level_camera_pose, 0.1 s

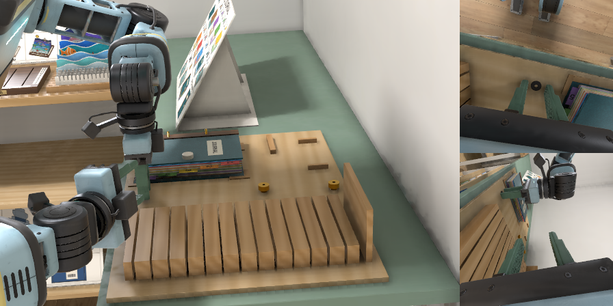R -176 484 1064, 31 8 95, -9 -99 11, 45. L -193 603 1298, 0 100 0, -6 0 100, 30. Base. Camera 628, -2 38 92, 100 5 0
R456621516531508595491401511045 L452651574500600500494500600030 B500500500

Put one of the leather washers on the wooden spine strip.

L452652574500600500494500600030
